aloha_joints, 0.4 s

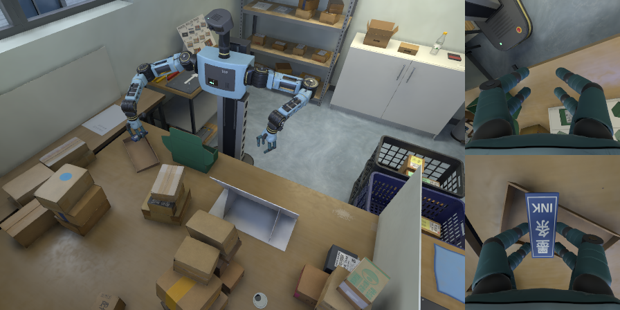R joints 55 63 -63 88 75 -84 -58, 490 -386 93, 1 0 -100, 19 98 0, 34, tips 19 -25 130, 19 25 131, -19 25 131, -19 -25 131. L joints 98 103 -107 126 93 -80 -97, 327 375 159, 0 -18 -98, 49 86 -16, 39, tips 18 27 131, 19 -28 131, -19 -28 131, -19 28 131. Torso joints 687. Base. Camera 1391 591 1186, -65 -25 -72, -39 92 3
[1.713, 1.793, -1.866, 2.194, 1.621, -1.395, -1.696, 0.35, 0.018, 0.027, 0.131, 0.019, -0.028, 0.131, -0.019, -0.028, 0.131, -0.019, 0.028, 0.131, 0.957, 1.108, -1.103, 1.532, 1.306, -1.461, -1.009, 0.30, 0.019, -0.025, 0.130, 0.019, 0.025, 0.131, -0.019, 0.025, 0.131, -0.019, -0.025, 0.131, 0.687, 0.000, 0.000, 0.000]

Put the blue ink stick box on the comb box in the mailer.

[1.713, 1.792, -1.867, 2.193, 1.620, -1.393, -1.696, 0.35, 0.018, 0.027, 0.131, 0.019, -0.028, 0.131, -0.019, -0.028, 0.131, -0.019, 0.029, 0.131, 0.958, 1.108, -1.133, 1.890, 1.286, -1.533, -0.696, 0.17, 0.019, -0.014, 0.127, 0.019, 0.007, 0.126, -0.019, 0.008, 0.126, -0.019, -0.008, 0.125, 0.688, 0.000, 0.000, 0.000]
